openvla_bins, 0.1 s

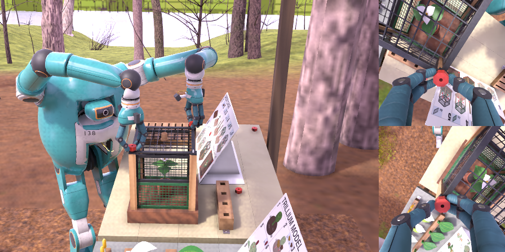R -195 69 1502, -2 92 40, 80 -22 56, 19, tips 0 -19 145, 12 17 146, -12 16 146. L 14 -12 1698, -3 92 40, -46 -37 81, 19, tips 0 18 145, 12 -18 146, -12 -17 146. Base. Camera 974, 2 -91 -40

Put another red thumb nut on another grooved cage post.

128 128 128 127 149 137 7 128 128 128 128 128 128 128 128 128 128 128 128 127 150 137 7 128 128 128 128 128 128 128 128 128 128 128 128
